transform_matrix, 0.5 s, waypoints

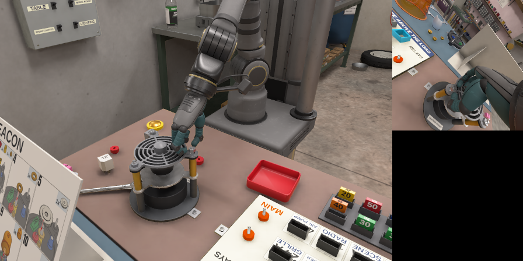R 495 119 130, 0 -1 -100, 100 0 0, 9, tips 15 24 91, 15 54 91, 5 36 62. Base. Camera 852 441 470, -65 -55 -52, -64 77 -2
matrix: 0.005 1.000 0.002 0.495 1.000 -0.005 -0.007 0.119 -0.007 0.002 -1.000 0.130; gripper: 0.009; thumb: 0.015 0.024 0.091; index: 0.015 0.054 0.091; middle: 0.005 0.036 0.062
base: 0.000 0.000 0.000

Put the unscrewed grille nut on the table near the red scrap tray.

matrix: 0.414 0.910 0.002 0.493 0.910 -0.414 -0.005 0.125 -0.004 0.004 -1.000 0.129; gripper: 0.008; thumb: 0.014 0.025 0.091; middle: 0.005 0.037 0.062
